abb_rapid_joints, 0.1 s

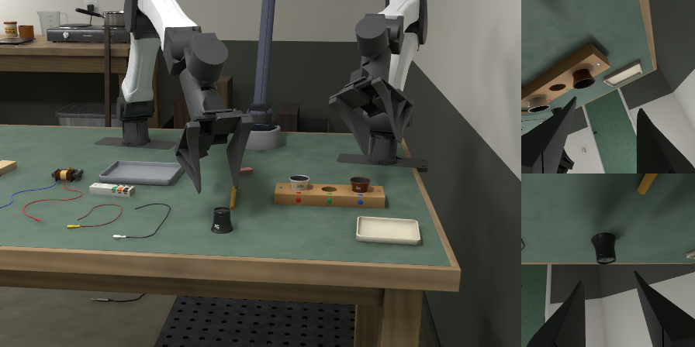R joints 39 36 77 21 92 0, 504 55 73, 57 43 -70, -61 79 -2, 62. L joints 9 -51 151 30 97 -32, 291 309 104, 77 0 -64, 39 79 47, 75. Camera 1456 371 417, -92 -23 -31, -25 97 0
T_ROB_R: MoveAbsJ [39.1,36.2,77.4,20.8,91.7,0.3], vmax, fine, tool0;
T_ROB_R: g_MoveTo 62.0;
T_ROB_L: MoveAbsJ [8.5,-50.6,151.0,29.9,96.8,-32.4], vmax, fine, tool0;
T_ROB_L: g_MoveTo 75.0;

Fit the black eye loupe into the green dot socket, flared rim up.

T_ROB_R: MoveAbsJ [39.1,36.7,77.0,20.5,91.6,0.3], vmax, fine, tool0;
T_ROB_R: g_MoveTo 52.1;
